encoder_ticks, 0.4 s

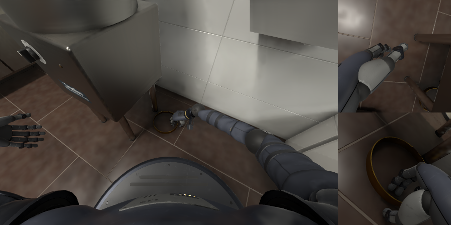R joints 43 21 -71 59 -98 40 129, 542 -55 15, 0 0 -100, 32 95 0, 33, tips 15 23 124, 24 72 126, 6 70 125, -10 40 66, -22 40 59. L joints -31 49 61 119 87 -98 106, 347 461 372, 47 -76 -45, -9 -55 83, 32, tips 69 -88 87, 32 -130 109, 6 -139 116, -21 -131 110, -46 -111 96. Torso joints 59. Base. Head 0 55. Camera 122 0 759, 58 0 -82, 0 -100 0
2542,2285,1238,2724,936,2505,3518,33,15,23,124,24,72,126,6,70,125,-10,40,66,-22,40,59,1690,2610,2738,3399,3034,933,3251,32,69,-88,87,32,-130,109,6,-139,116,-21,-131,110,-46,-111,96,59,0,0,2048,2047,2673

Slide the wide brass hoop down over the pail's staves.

2541,2283,1237,2722,936,2504,3516,18,15,30,124,24,62,125,6,62,125,-10,40,66,-21,40,59,1690,2611,2738,3399,3034,933,3252,31,69,-87,87,32,-130,109,6,-138,116,-21,-131,110,-46,-111,96,58,0,0,2048,2047,2672
